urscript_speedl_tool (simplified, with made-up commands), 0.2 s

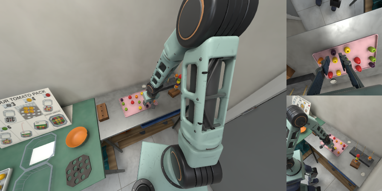R 36 643 418, -10 97 24, -93 0 -37, 37. Camera 716, 0 79 61, 100 0 0

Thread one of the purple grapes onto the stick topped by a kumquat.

speedl(in_tool([0.006, -0.001, 0.021, 0.00, 0.00, 0.00]), a=5)
rq_move(186)
